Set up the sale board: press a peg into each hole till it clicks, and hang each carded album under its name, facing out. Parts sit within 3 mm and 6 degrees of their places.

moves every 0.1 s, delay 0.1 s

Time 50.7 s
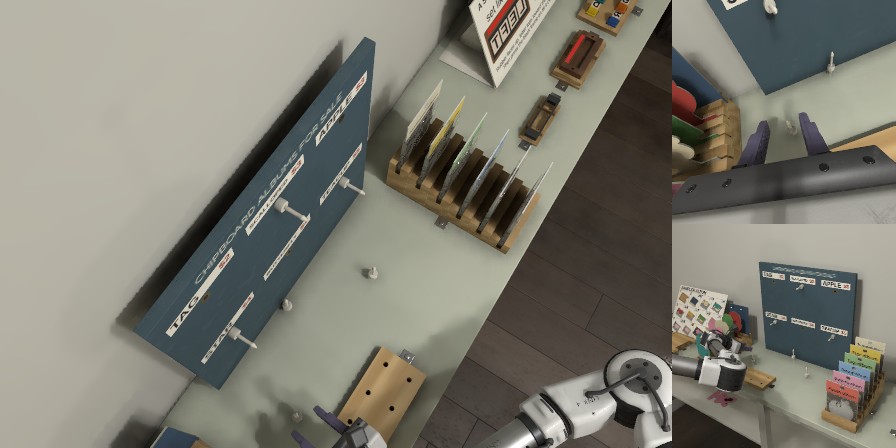C569 R492765268435554554566505575041e610723275

R494518504
R495512503500500499500
hold
R500500500
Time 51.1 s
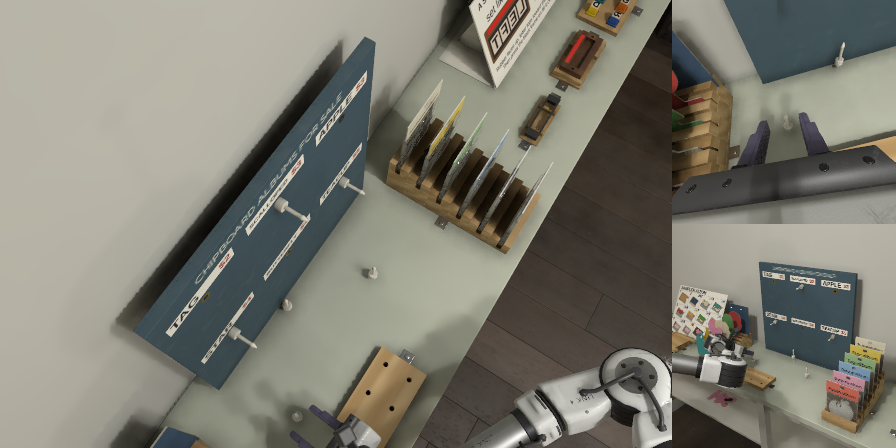C569 R491772269435556551562499579041e609722276

hold
hold
hold
R497507503500500500492
R494515505
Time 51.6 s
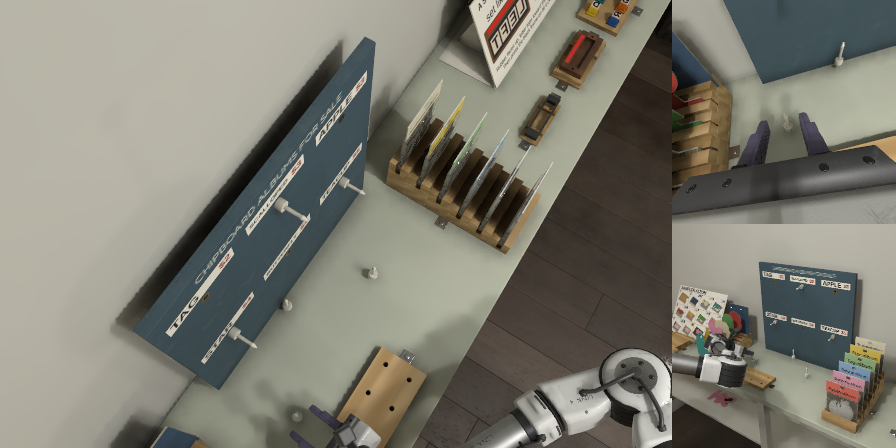C569 R490773269435556551562499579041e608722276

R492519507
R492519507
R493517506
R494515504
